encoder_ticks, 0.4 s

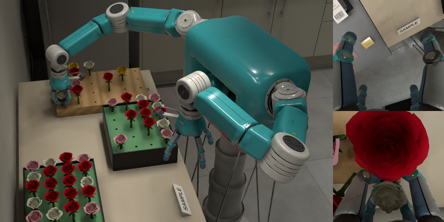R joints 51 71 -65 71 89 -71 -18, 482 -523 23, 1 0 -100, 88 47 1, 10, tips 0 -13 123, 15 0 123, 0 11 123, -15 0 123. L joints 86 68 -55 123 -69 101 -13, 350 227 305, -1 0 -100, 0 -100 0, 126, tips 0 73 123, 73 0 123, 0 -73 123, -73 0 123. Torso joints 512. Base. Camera 951 1118 1259, -40 -68 -61, -87 49 3
2627,2854,1312,2856,3055,1236,1839,10,0,-13,123,15,0,123,0,11,123,-15,0,123,3028,2825,1424,3446,1260,3200,1896,126,0,73,123,73,0,123,0,-73,123,-73,0,123,512,0,0,2048

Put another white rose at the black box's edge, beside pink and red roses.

2626,2852,1312,2853,3055,1238,1837,2,0,-8,124,7,0,123,0,9,123,-7,0,123,3028,2824,1423,3445,1260,3200,1896,126,0,73,123,73,0,123,0,-73,123,-73,0,123,512,0,0,2048
